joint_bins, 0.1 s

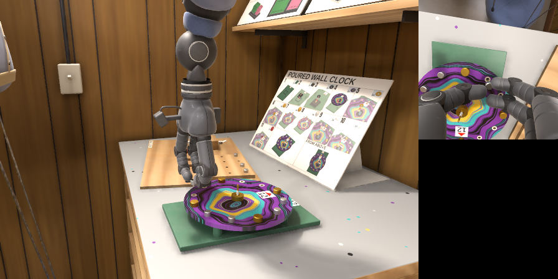R joints 92 44 -114 128 -69 -13 76, 548 -193 71, 0 3 -100, -9 100 3, 2, tips 0 -14 158, 15 14 161, -15 8 158. Torso joints 770. Camera 384 -804 337, 29 92 -27, 95 -30 0

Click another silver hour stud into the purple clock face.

129 128 127 128 129 128 128 0 128 128 128 128 128 128 128 128 128 128
